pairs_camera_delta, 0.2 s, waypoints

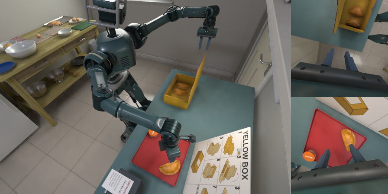R 108 252 660, 9 66 74, 22 71 -67, 62. L 386 -329 964, 2 77 63, -89 -27 35, 34. Base. Camera 755, -7 -68 -73

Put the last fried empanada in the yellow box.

R: position x=+1 y=+25 z=-16 rotation rx=-0.9 ry=-2.9 rz=-2.6 | L: position x=+0 y=+0 z=+0 | base forward=+0 left=+0 turn_left=+0.0
